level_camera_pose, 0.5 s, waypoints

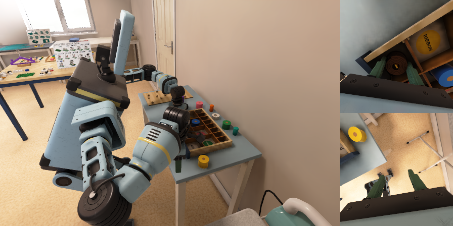R 17 536 473, 1 100 0, 9 0 -100, 63. L 38 697 997, 0 100 1, 89 0 -46, 54. Base. Camera 720, -1 54 84, 100 2 0
R504634368501600500509500400063 L510674499500600501589500454054 B500500500

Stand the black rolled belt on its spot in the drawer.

L510671499500600501589500454069
